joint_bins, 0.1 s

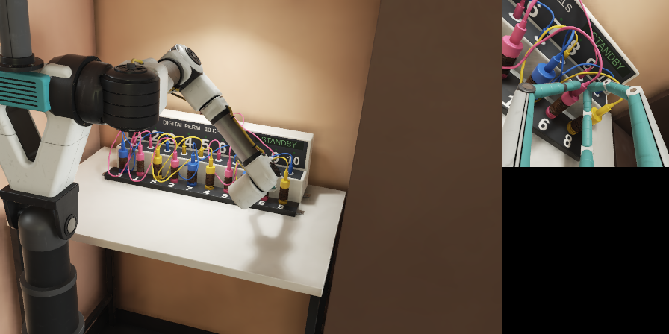R joints 87 -11 134 107 0 -92 -58, 640 -369 124, 97 -1 -23, 5 -97 25, 7, tips 0 -15 197, 6 5 197, -2 5 198. Torso joints 493. Base. Camera -886 -645 864, 88 19 -43, 25 -97 8

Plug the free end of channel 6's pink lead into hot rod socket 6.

128 128 128 128 128 128 128 14 128 127 128 129 128 128 127 128 128 128 128 128 128
